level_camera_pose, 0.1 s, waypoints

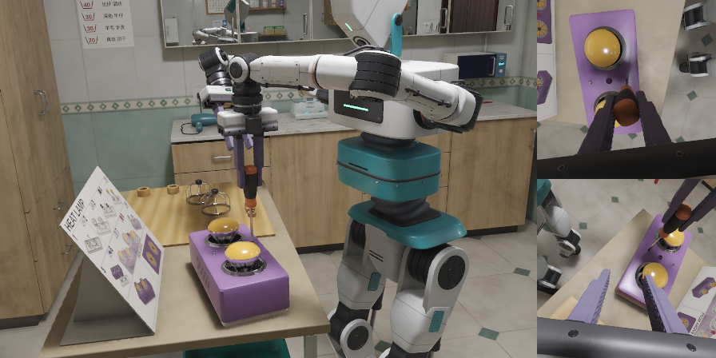R -88 318 1318, 28 82 -50, -75 -14 -65, 50. L -58 361 1128, -2 100 1, 92 2 40, 31. Base. Camera 625, -1 30 95, 100 4 0
R478579580528582450425486435050 L485590532498600501592502540031 B500500500

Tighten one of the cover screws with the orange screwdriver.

R478580579 L485591532499600501596501473000 B500500499
